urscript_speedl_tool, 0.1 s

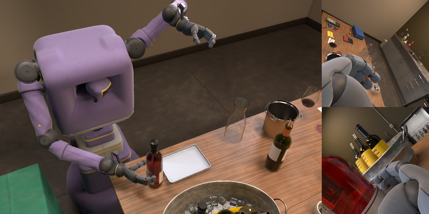R -47 1081 761, 94 1 33, 33 -2 -94, 83, tips 17 -11 104, 26 92 107, 7 92 107. L 176 596 1032, 21 23 -95, -92 -28 -28, 50, tips 17 -10 107, 26 -75 107, 7 -75 107. Camera 1948, 0 68 74, 100 0 0

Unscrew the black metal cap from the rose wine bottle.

speedl(in_tool([0.006, -0.007, 0.072, 0.00, 0.00, 0.00]), a=5) # right
rq_move(0) # right
set_thumb([0.000, 0.000, 0.000]) # right
set_index([0.000, 0.000, 0.000]) # right
set_middle([0.000, 0.000, 0.000]) # right
speedl(in_tool([0.000, 0.000, 0.000, 0.00, 0.00, 0.00]), a=5) # left
rq_move(98) # left
set_thumb([-0.010, 0.161, 0.004]) # left
set_index([0.000, -0.114, 0.010]) # left
set_middle([0.000, -0.064, 0.000]) # left
